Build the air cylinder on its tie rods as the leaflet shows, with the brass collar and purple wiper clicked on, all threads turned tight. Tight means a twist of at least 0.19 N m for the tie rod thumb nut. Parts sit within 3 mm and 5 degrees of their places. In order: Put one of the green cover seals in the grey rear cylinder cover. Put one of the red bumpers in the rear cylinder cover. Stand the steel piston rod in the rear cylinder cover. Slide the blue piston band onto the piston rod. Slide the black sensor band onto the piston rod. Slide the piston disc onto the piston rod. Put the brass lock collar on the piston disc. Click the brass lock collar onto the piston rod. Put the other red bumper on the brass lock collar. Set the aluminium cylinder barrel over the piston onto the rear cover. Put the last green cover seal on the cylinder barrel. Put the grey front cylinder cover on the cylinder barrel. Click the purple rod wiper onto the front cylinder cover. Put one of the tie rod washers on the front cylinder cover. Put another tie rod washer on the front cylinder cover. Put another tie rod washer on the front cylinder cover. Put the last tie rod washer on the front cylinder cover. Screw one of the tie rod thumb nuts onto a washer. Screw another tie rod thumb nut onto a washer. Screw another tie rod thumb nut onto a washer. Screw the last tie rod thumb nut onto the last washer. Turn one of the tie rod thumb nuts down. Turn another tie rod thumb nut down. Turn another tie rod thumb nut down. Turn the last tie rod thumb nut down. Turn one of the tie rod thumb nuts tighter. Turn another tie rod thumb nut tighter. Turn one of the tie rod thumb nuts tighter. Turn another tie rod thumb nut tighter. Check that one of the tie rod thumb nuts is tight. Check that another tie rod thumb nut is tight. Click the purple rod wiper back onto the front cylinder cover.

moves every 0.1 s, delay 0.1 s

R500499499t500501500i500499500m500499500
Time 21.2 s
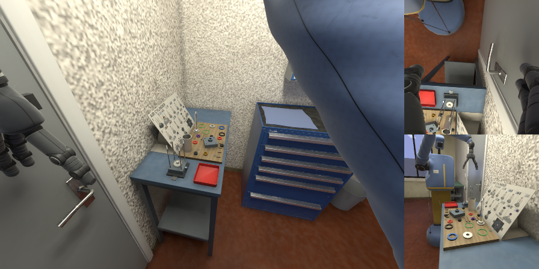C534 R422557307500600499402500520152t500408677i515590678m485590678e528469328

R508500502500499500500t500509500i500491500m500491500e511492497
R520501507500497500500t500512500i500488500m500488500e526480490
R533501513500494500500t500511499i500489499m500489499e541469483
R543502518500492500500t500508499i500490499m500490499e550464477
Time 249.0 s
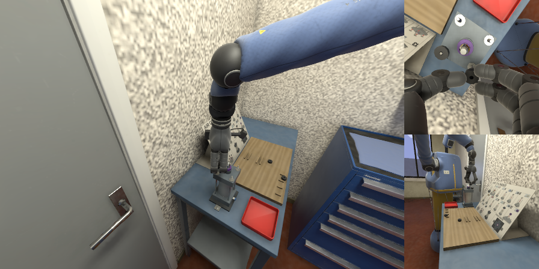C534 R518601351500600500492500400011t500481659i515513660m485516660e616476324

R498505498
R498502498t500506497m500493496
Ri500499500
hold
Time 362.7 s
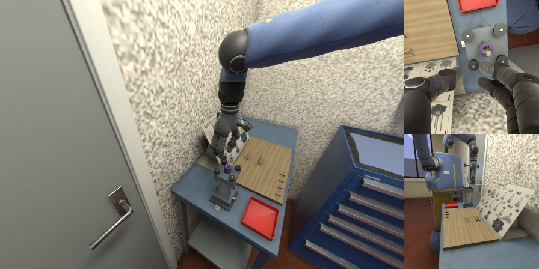C534 R527595364502600501420502441026t500475677i515523678m485523678e622478323

R499513499499520502500
hold
hold
hold
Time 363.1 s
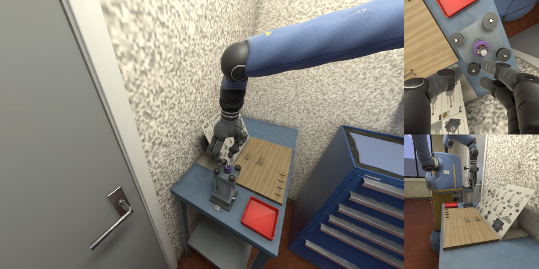C534 R527599364500600500410500456028t500474677i515525678m485525678e624482324

R498505499
R499510500
R499512500
R499509500
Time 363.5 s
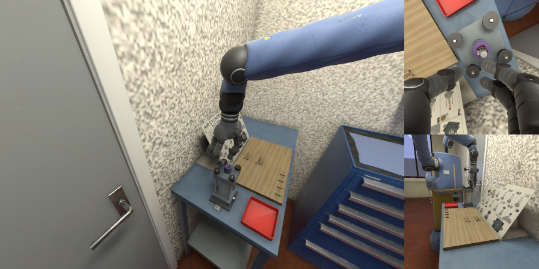C534 R527603364500600500410500456028t500474677i515525678m485525678e624484326

R499504499
hold
hold
Rt500505500i500495500m500495500
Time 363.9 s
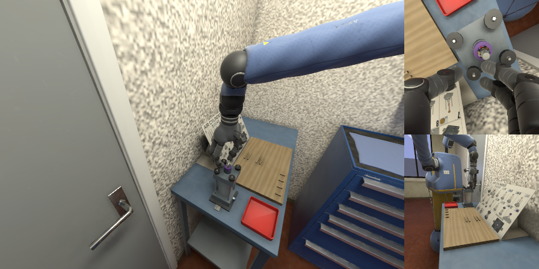C534 R527604364500600500410500456028t500474677i515525678m485525678e624485326

hold
Rt500505500i500495500m500495500
Rt500505500i500495500m500495500
Rt500505500i500495500m500495500
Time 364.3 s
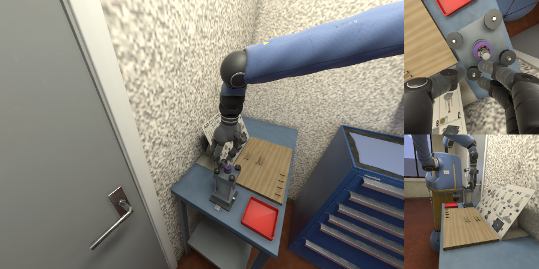C534 R527604364500600500410500456018t500480677i515520678m485520678e624485326

Rt500505500i500495500m500499500
Rt500501499i500499499m500498499
R499500499t500513494i500491496m500489496
Rt500524488i500482492m500480492
Rm500480492
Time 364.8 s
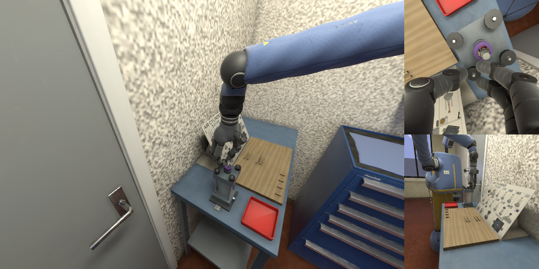C534 R527604364500600500410500456011t500483676i515516678m485517678e624485326

R498499499500507500500i500483493
R498499499500521500500
R499499500500532500500e503506502
R499499500501536500500t500526487i500481492m500479491e499495497
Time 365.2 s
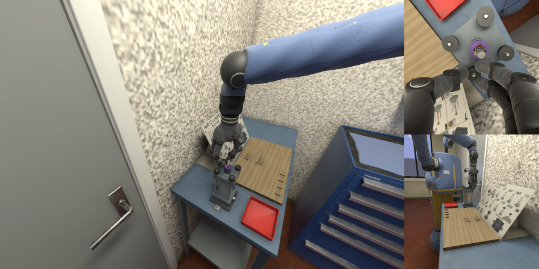C534 R527604364500600500403500474010t500484676i515515677m485517678e624486327

R499499500501536500500t500528485i500479490m500476489e496488494
R499499500500536500500t500531483i500476489m500474488
R500499500500536500500e504504501
R500499500500537500500
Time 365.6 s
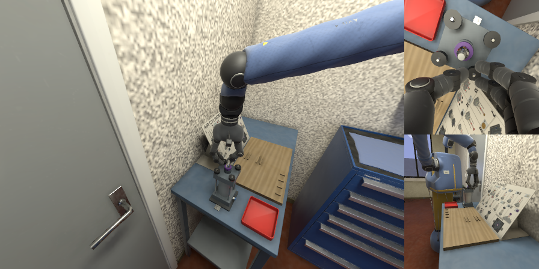C534 R528604364500600500403500525009t500484676i515515677m485516678e623484326

R500499500501529500500
R500499501501515500500
hold
hold
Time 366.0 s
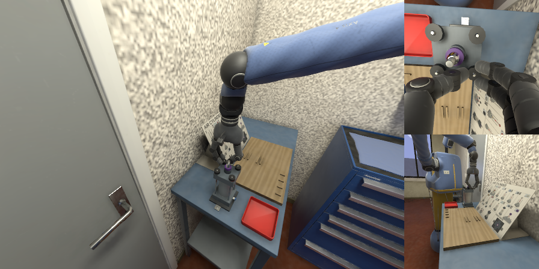C534 R528604364500600500416500554009t500484676i515515677m485517678e624486327

R500499501500501500500t500523488i500482492m500480491
Rt500508497i500494498m500493498
Rt500499500i500501500m500501500
Rt500498500i500502500m500502500
Rt500497500i500503500m500503500
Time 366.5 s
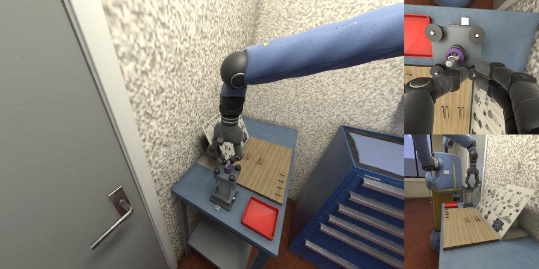C534 R528604364500600500416500555013t500482676i515516678m485519678e624486327

Rt500497500i500504500m500503500
R500499501t500493500i500507500m500505500
Ri500507500
Ri500506500
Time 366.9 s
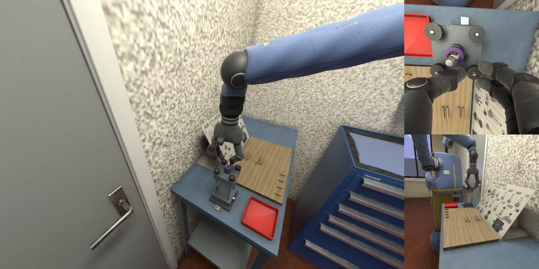C534 R528604364500600500417500555024t500477676i515523678m485523678e624486327

Ri500502500
R498498498500499500500i500499500
R498497498500491500500e500497497
R498496498500481500500t500500501
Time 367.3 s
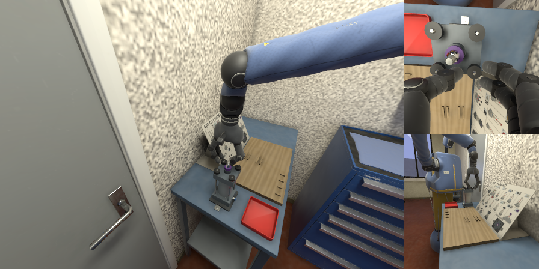C534 R528604364500600500416500555028t500474676i515526678m485524678e624486326

R498496498500468500500
R499497500500457499500e498492497
R499499501500452499500
R498499501500451500500e496491496
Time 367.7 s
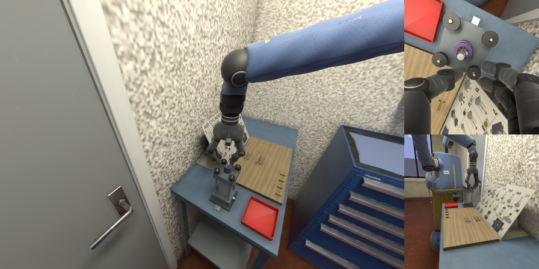C534 R528603364500600500401500514028t500474677i515525678m485524678e623483325

R498500500500459500500
R499501499500475500500
R498502499500489500500
hold
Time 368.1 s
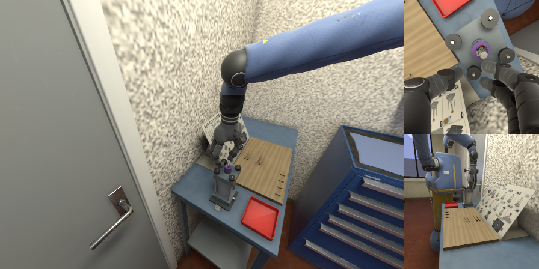C534 R528604364500600500409500458028t500474677i515525678m485524678e622480324

Rt500506500i500496501m500494500
hold
Rt500506500i500495500m500494500
R499499499t500506500i500494500m500494500
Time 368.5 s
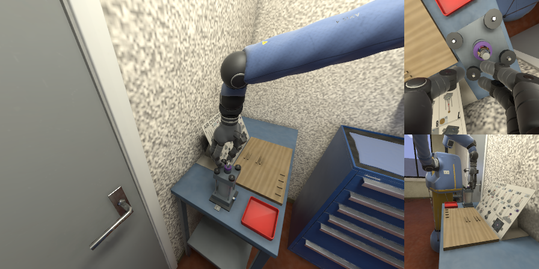C534 R527604364500600500410500456020t500479677i515522679m485521678e622480324

Rt500506500i500494500m500498500
Rt500500499i500494499m500499499
Rt500506497m500494498
Rt500519491i500487494m500484494
Rt500527487i500481491m500478491
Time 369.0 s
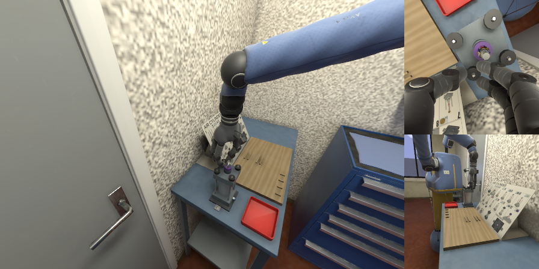C534 R527604364500600500410500456011t500483676i515516678m485517678e622480324

Rt500526488i500482492m500480492
R498498499500506500500t500526487i500481492m500479491
R498498499500519500500t500529486i500479491m500476490
R498499500500530500500t500531483i500476489m500474488e503506503
R499499500500535500500t500533482m500473488
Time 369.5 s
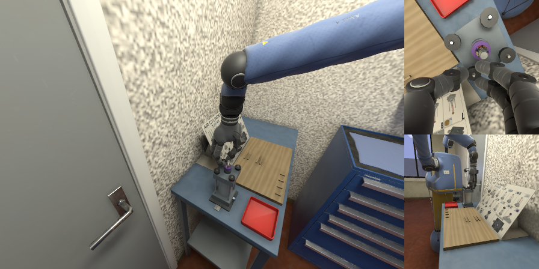C534 R527604364500600500404500473009t500484676i515515678m485516678e622481325

R499498500501537500500i500476489
R499498500501537500500m500473487e504509503
R499499500500537500500
R500499500500537500500e505508502
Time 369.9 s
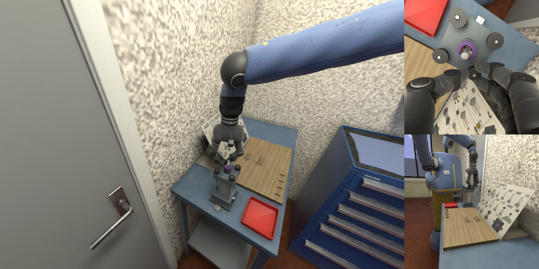C534 R528604364500600500403500523009t500485676i515515677m485517678e623484326

R500499500500531500500
R500499501500518500500
hold
hold
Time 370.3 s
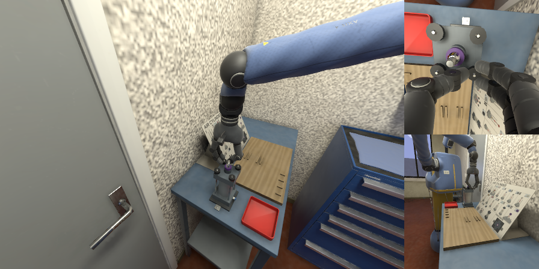C534 R528604364501600500416501554009t500485676i515515677m485517678e624485327

Rt500526487i500481492m500477490
Rt500510496i500492497m500491497
Rt500499500i500501500m500501500
Rt500498500i500502500m500502500
Rt500497500i500503500m500502500
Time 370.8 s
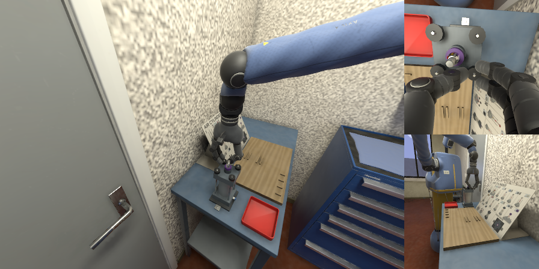C534 R528604364500600500416501554013t500483676i515516678m485519679e624485327

Rt500497500i500503500m500503500
Rt500493500i500507500m500506500
Ri500508500m500504500
Ri500507499m500502499
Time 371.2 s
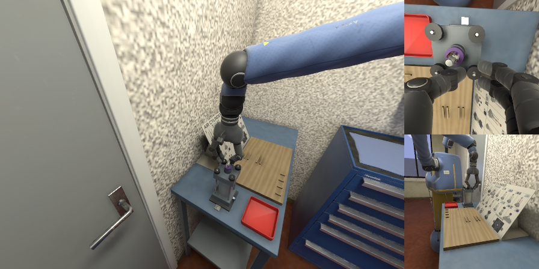C534 R528604364500600500417500555024t500477676i515522678m485523679e624486327

Ri500503500
R498497498i500499500
R498488498500498500500
R498479498500494500500
